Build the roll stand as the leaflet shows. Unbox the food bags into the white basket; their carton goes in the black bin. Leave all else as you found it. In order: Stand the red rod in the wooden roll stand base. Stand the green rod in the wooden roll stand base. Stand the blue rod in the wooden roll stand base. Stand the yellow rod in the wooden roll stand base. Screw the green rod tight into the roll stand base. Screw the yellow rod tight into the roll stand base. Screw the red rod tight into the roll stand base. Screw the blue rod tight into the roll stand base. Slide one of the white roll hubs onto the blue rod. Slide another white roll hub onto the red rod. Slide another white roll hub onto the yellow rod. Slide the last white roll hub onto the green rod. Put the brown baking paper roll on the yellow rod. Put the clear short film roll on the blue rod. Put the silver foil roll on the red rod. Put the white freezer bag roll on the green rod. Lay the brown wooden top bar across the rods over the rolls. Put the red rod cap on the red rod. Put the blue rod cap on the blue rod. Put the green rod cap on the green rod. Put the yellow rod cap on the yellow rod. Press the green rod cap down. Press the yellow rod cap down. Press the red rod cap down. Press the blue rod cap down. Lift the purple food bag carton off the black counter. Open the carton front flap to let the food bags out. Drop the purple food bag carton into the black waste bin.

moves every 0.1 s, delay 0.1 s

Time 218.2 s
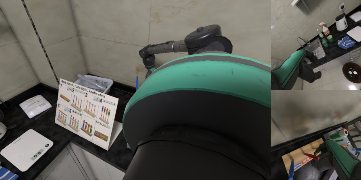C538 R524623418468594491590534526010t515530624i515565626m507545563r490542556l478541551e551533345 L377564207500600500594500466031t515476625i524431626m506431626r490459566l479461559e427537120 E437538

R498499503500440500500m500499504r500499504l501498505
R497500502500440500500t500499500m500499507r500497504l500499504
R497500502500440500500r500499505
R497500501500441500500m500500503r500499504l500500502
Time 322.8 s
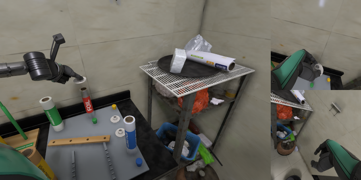C532 R608558267499600501562500578011t514528624i515565625m507544574r490541566l478539560e608527164 L435564383546568557578499437011t515471624i515435625m507455562r490457556l478459551e381519273 E529528

B500500501
B499503510
B497509527
B495515546
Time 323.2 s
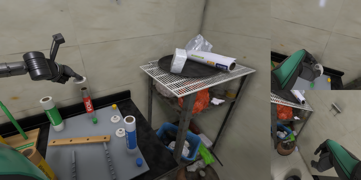C532 R608559267499600501562500578011t514528624i515565625m507544574r490541566l478539560e608527166 L435564383546568557578500437011t515471624i515435625m507455562r490457556l478459551e379520272 E529528

B493518559
B493520564
L498500500500500500500 B493519560
B495515549
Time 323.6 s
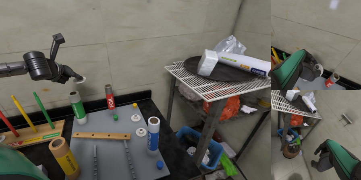C532 R608558267500600501562500578011t514528624i515565625m507544574r490541566l478539560e609527164 L435564383546568557578499437011t515471624i515435625m507455562r490457556l478459551e382519272 E529528

L503499499 B496509532
B499504516
B500504515
B500509529
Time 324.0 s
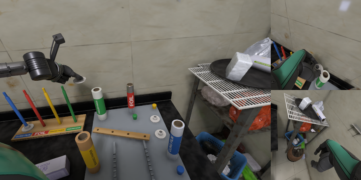C532 R608558267499600501562500578011t514528624i515565625m507544574r490541566l478539560e608527165 L435564383546568557578500437011t515471624i515435625m507455562r490457556l478459551e381520273 E529528

B499516548
B498520559
B498521563
B498519559
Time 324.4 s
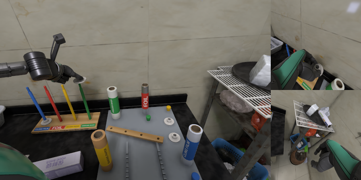C532 R608558267499600501562500578011t514528624i515565625m507544574r490541566l478539560e609527164 L435565383546569556578499437011t515471624i515435625m507455562r490457556l478459551e382520272 E529528

B499515547
B499509529
hold
hold
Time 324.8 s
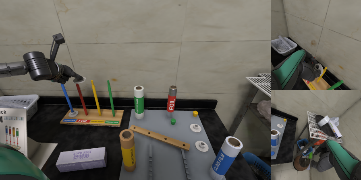C532 R608558267500600501562500578011t514528624i515565625m507544574r490541566l478539560e609527164 L435564383546568557578499437011t515471624i515435625m507455562r490457556l478459551e381519272 E529528

hold
hold
hold
hold
